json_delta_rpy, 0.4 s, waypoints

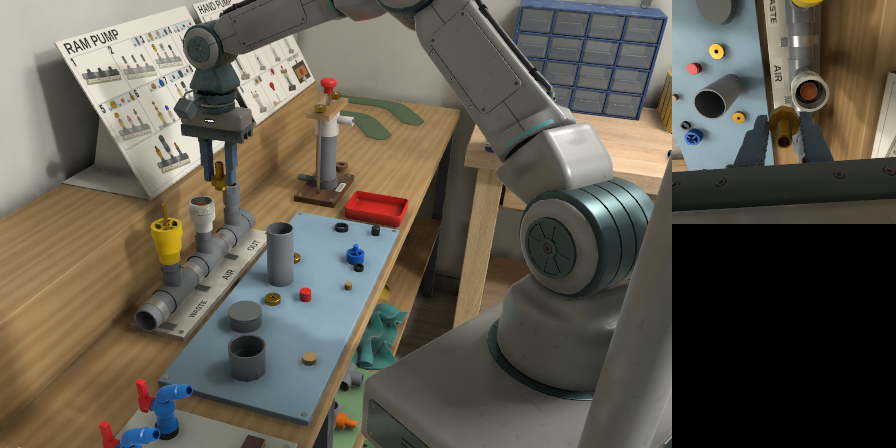R 674 105 988, -1 0 -100, 83 56 -1, 31. Base. Camera -204 589 1433, 67 -57 -48, -64 -77 4

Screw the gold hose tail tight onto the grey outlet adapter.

{"arm": {"position": {"x": 75.5, "y": -61.0, "z": 0.5}, "rotation": {"roll": 0.0, "pitch": 0.0, "yaw": 23.0}, "grip": 0.00}}
